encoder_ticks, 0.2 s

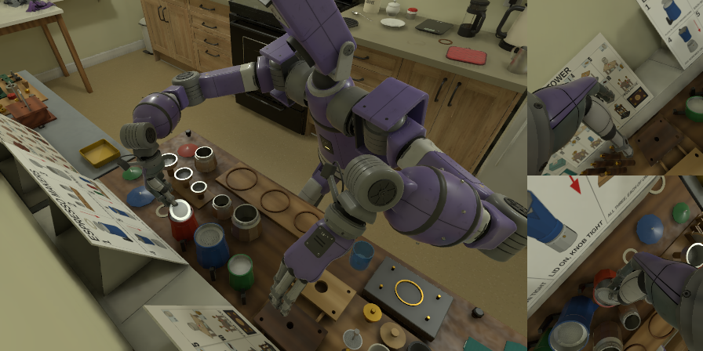R joints 103 40 -74 85 88 -92 113, 532 -124 127, -28 68 -68, 22 -64 -74, 0, tips 15 41 124, 23 52 126, 6 53 125, -10 44 55. L joints 97 82 -42 120 79 -85 36, 459 340 304, 0 0 -100, -100 0 0, 96, tips 15 12 123, 21 -106 124, 4 -106 125, -13 -107 122. Torso joints 414. Base. Camera 677 525 832, -42 -58 -70, -81 59 0
3215,2503,1205,3018,3052,998,3335,0,15,41,124,23,52,126,6,53,125,-10,44,55,3151,2977,1564,3414,2945,1078,2452,96,15,12,123,21,-106,124,4,-106,125,-13,-107,122,414,0,0,2048

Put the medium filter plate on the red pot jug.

3205,2502,1202,3015,3045,1007,3330,0,16,51,120,23,47,124,6,49,123,-10,44,55,3151,2977,1564,3414,2945,1078,2452,96,15,12,123,21,-106,124,4,-106,125,-13,-107,122,414,0,0,2048
